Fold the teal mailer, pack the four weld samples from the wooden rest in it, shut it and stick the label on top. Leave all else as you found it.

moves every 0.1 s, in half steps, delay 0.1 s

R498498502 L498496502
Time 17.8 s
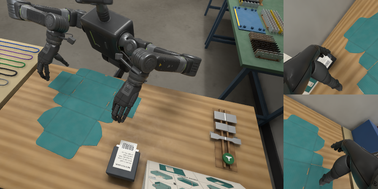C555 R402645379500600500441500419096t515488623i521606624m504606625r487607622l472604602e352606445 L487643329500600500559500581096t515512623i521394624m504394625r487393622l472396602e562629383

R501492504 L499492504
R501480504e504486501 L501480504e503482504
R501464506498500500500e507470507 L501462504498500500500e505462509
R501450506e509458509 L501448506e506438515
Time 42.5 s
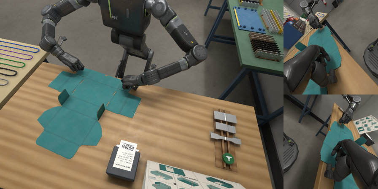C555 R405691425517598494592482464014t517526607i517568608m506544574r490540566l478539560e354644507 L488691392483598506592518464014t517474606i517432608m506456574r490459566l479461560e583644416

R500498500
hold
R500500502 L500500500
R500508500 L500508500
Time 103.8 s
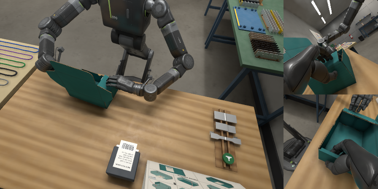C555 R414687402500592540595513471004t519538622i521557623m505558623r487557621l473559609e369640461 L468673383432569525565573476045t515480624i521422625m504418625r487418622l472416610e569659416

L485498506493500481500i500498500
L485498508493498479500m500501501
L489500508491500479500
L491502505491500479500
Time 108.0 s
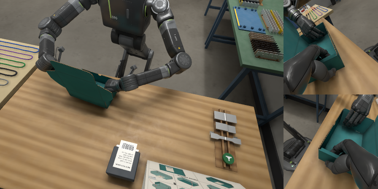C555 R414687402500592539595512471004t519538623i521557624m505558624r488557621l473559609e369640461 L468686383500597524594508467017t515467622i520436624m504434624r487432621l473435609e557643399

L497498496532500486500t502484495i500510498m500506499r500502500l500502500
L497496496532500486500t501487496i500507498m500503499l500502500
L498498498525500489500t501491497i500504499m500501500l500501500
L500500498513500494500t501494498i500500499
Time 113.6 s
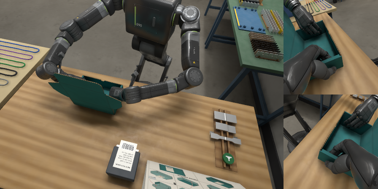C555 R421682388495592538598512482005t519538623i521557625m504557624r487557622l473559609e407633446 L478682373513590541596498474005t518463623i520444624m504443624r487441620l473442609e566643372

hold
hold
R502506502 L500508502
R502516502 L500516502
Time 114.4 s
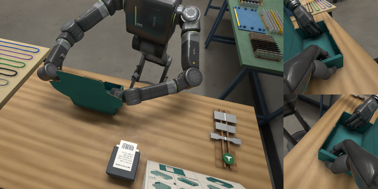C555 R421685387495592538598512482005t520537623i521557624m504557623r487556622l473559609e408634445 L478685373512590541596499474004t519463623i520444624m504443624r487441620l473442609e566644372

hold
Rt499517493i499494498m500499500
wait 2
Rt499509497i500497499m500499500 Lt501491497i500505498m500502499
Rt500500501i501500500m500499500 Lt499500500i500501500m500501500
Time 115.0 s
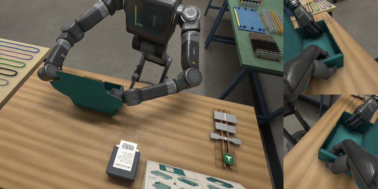C555 R421685387495592538598512482005t520537623i521557624m504557623r487556622l473559609e408634445 L478686372512590541596499474004t521463623i520444624m504443624r487441620l473442609e565644373

Rt500499500i500501500m500501500r500501500l500501500 Lt500501500i500499500m500499500r500499500l500499500
Rt500499500i500502500m500502500r500502500l500502500 Lt500501500i500498500m500498500r500498500l500498500
R500500502t500499499i500502500m500503500r500503500l500503500 Lt500501499i500497500m500497500r500497500l500497500
Rt500498500i500503500m500503500r500504500l500504500 Lt500501499i500496500m500496500r500496500l500496500
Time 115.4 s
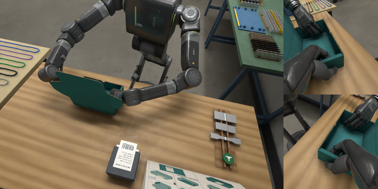C555 R422687387495592539598512482009t520535624i521558624m504558624r487557622l473560609e408634445 L477686372513590541596499474008t521466624i521443624m504443624r487440620l473441609e566644373

Rt498492500i500507501m500507501r500509500l500509500 Lt497507500i500492501m500492501r500493501l500491500
Rt497492500i500507501m500507501r500509500 Lt495508501i500492501m500492501l500491500
Rt496494500
Ri500503501m500503501 Lt497502501
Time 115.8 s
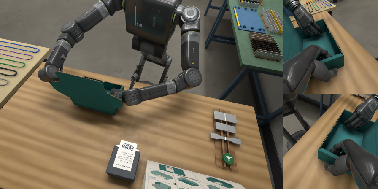C555 R421687387495592538598513482021t518528624i521564624m504565624r487565622l473568609e408634445 L477686372512591540596499474021t518472624i521436625m504435625r487434621l473432609e566644373

Rt498499501 Li500499500r500499500
Li500499500
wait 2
R502486502t500498500i500502500m500503500r500503500l500503500 L504488503t499502500i500498500m500497500r500498500l500498500
R502464502 L504466503
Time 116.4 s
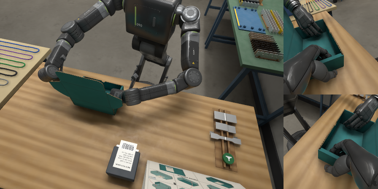C555 R421687387495592538598513482027t515526625i521567625m504567625r487568621l473570609e408634445 L477686373512591540596499474026t516474625i521432625m504433625r487432621l473430609e566644373

R500438500498502498500m500502500 L504440501498498502500l500498500
R500424500493504493500 L504422501493496507500
R498418502486506486500 L512416498483496512500t500505500i500495500m500496500r500495500l500495500
R493422505479508481500 L520420495476496517500t500511500i500489500m500490500r500490500l500491500
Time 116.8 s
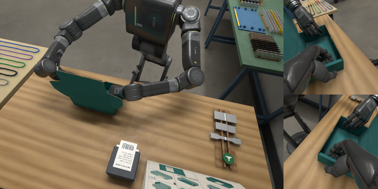C555 R421677387498593537598510481031t515524625i521569625m504570625r487571622l473573609e406631447 L478676373510592539597500475031t515476625i521431625m504430625r487430621l472428609e568641371

R480422513474508483500t500506500i500495500m500495500r501495500l500495500e462484549 L539428487472496518500r500490500e568468493
R463422529471506492500e456478564 L566442477472496516500l500494500e585470499
R449420543472502502500t500506500i500495500m500495500r500495500l500495500 L586454466473498512500l500497500e596472507
R444424552475500509500t500505500i500495500m500495500r500495500l500495500 L594462461475500509500
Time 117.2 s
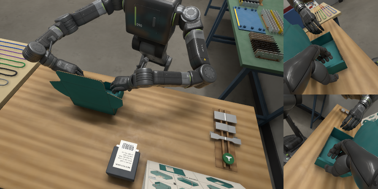C555 R417661389508598520597497475024t515528625i521566625m504567625r488567622l472569609e398628457 L485662369498598521597506477051t515486625i521420625m504420625r487420621l472419609e581635370

R446430551477500511500t500505500i500495500m500495500r500495500 L590466462477500507500
R450438547479500511500t500505500i500495500m500495500r500495500l500496500 L580472467481500507500
R464458533487500508500t500505500i500494500m500495500r500495500l500496500 L558480478486500504500
R484480516t500505500i500495500m500495500r500495500l500496500 L527490490
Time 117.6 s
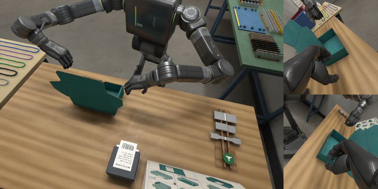C555 R406647398501600502597499476012t515534625i521560626m504561625r488561622l472564609e391623471 L502655361492600505597509477052t515487625i521420625m504420625r487419621l472417609e599630374

Rt500505500i500494500m500495500r500495500l500496500
Rt500505500i500494500m500494500r500495500l500496500
Rt500505500i500495500m500494500r500495500l500496500
Rt500505498i499497498m500498499r500495500l500494500 L502498502
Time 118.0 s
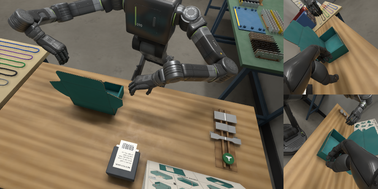C555 R404644400500600500597500476000t515539625i521554626m504555626r488555622l472559609e390622473 L506654359492600502597509476052t515487625i521420625m504420625r487419621l472417609e602629375

Rt501512496i499493497m500497498r500497500
R503496504t502519493i499489496m500496498 L504498501
R503496504t501511497i500493498m500497499 L504498501
Rt501503499i499496499m500499500 L504498501
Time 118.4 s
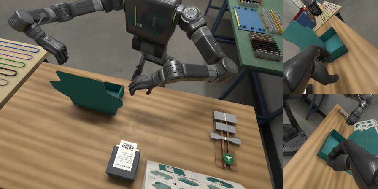C555 R404644400500600501597500476000t515544624i521552626m504551624r488551622l472553609e390622473 L506654359492600502597508476052t515487625i521420625m504420625r487419621l472417609e602629375

R503498504t500501499i499497499
hold
hold
Rt501504499i500496499
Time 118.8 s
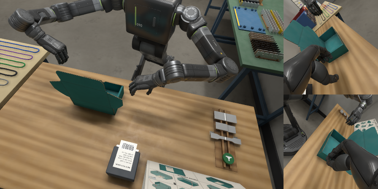C555 R404644400500600501597500476000t514542624i521552626m504551625r488551622l472553609e390622473 L506654359492600502597508476052t515487625i521420625m504420625r487419621l472417609e603629375

Lt500501500i500498501m500502500
Lt500508501i498491502m501515493r500509498l501503500
Rt501503499i500497499 Lt500517501i496484501m501529477r501527485l503520496
Lt500522499i495482499m502532459r502540461l507541478
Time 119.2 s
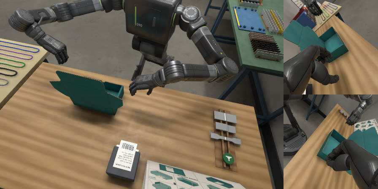C555 R404644400500600501597500476000t514542624i522551626m504551625r488551622l472553609e390622473 L506654359492600502597508476055t515491625i520414627m504429621r487424620l473419609e603629375

Lt500518497i496484496m502521459r503531454l505539461
Rt500503499 Li498491497m501508476r502514465l504521458
Ri499499499 Lm500503492l501504472
Lm500500496r500500495
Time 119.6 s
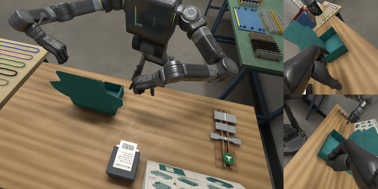C555 R404644400500600501597500476000t514541624i522550626m504550625r488551622l472553609e390622473 L506654359492600502597508476071t515512623i515395624m506456578r490461572l479462568e603629375

Lr500499495l500500495
Ll500500498
Lr500500498
Ri501500500 L520500499500494500500t501490502i500512502r500500499
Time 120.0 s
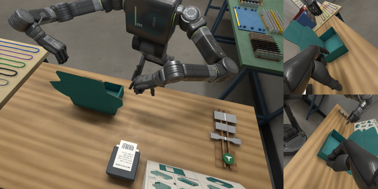C555 R404644400500600501597500476000t514541624i521549625m504550625r488551622l472553609e390622473 L506654359492600502597508476072t515512623i515395624m506456575r490460567l479461560e603629375

L552502495500482500500t501484502i500517502
Ri501501500 L584504491500470500500t500485501i500510501
Rt501503499i500501500 L601504489502464498500t500491500i500505500
L605504488502462498500t500498500i500502500
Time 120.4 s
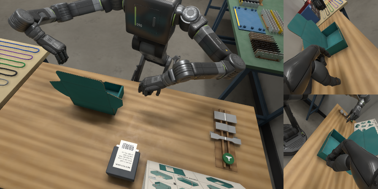C555 R404644400500600501597500476000t514541624i522549625m504550625r488551622l472553609e390622473 L518655358492600501599508491050t515497625i515409625m506456575r490460566l479461560e612628380

L605506486502462498500t500498500i500505500m500500499
L603506486502462498500t500493500i500509500m500500497r500499498l500500498
L603506486502462498500t500498500i500502500m500500499r500500499l500500499
L605504488500462498500t500501500i500498500m500500501l500500501
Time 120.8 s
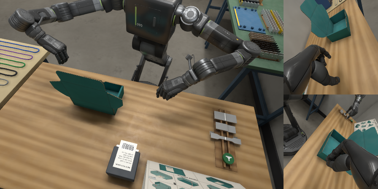C555 R404644400500600501597500476000t514540624i522549625m504550625r488551622l472553609e390622473 L539657355493600500598507518041t515492625i515416625m506456573r490460565l479461559e631619394

L603504488500462498500r500500501l500500501
L605506488502462498500
L603506486502462498500e532434574
L605506486502462498500
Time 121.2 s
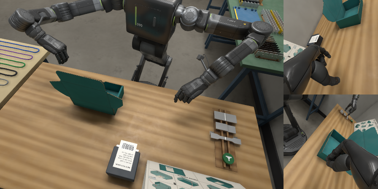C555 R404644401500600501597500476000t514540624i522549625m504550625r488551622l472553609e390622473 L561658352494600499590505544046t515495625i515412625m506456575r490460566l479461560e642604411

L603504486502462498500
L605506486501462496500
Rt500503498 L605506486501462496500
Ri500502500 L605506486502462498500
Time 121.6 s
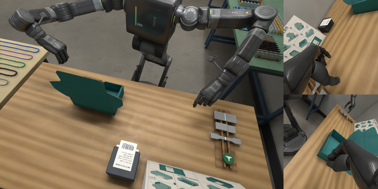C555 R404644401500600501597500476000t514540624i522549625m504550625r488551622l472553609e390622473 L583660349496600499574503567046t515495625i515412625m506456575r490460566l479461560e646593424

Rt500504498i500501500 L601506487502462498500
Rt501505499 L603506484501460496500
L603506486501462496500
L601510487500462498500
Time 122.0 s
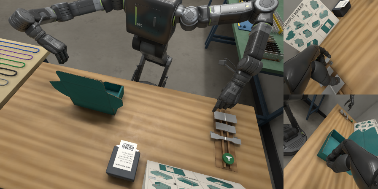C555 R404644401500600500597500476000t514540624i521549625m504550625r488551622l472553609e390622473 L604661346498600499553501584046t515495625i515412625m506456575r490460566l479461560e646586432

L595522487500462498500
L579538490502464498500
L559554490501468496500
Rt501504498i501502500 L535548493500478498500
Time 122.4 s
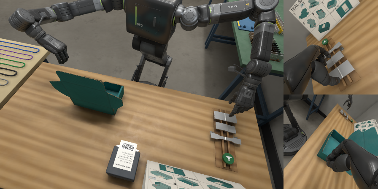C555 R404644401500600500597500476000t514541624i521549625m504550625r488551622l472553609e390622473 L622667343499600500530500595046t515495625i515412625m506456575r490460566l479461560e646583434

L514524498500490498500
hold
Rt500504499
Ri500502500
